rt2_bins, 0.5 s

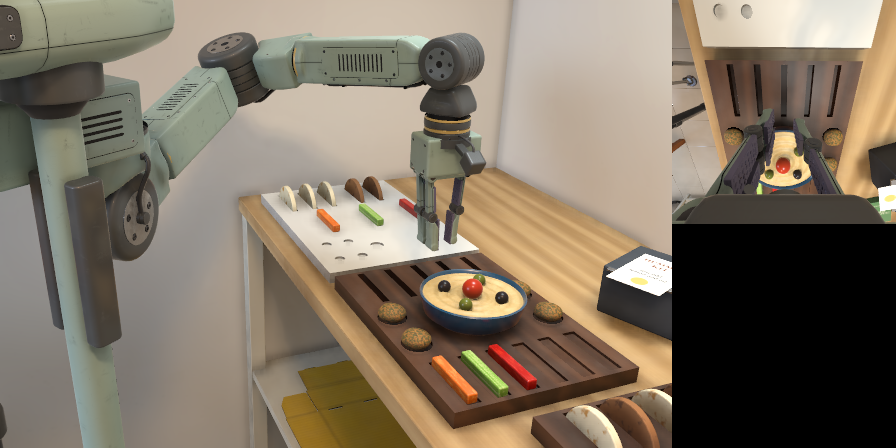R 601 -271 109, 0 -1 -100, 86 -52 0, 24. Base. Camera -270 -729 517, 74 55 -38, 60 -80 2

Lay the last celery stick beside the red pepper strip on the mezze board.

0 184 204 128 128 128 128 203 128 128 128
